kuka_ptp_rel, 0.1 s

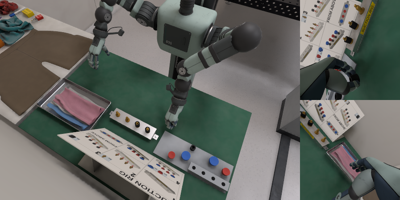R joints 156 56 56 129 72 -7 -21, 430 -247 176, -1 0 -100, 100 1 -1, 81, tips 12 -11 103, 18 88 105, 4 90 105, -11 90 102. L joints 138 18 37 125 50 18 -9, 484 180 35, 4 28 -96, -99 13 0, 16, tips 13 -25 104, 19 -53 105, 6 -54 104, -9 -36 47. Torso joints 617. Base. Camera 832 267 802, -45 -27 -85, -51 86 -1

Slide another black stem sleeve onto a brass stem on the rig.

L: PTP_REL {A1 -0.61, A2 -4.39, A3 0.39, A4 -0.75, A5 2.86, A6 -1.19, A7 2.08}
L: GRIP(0.0)
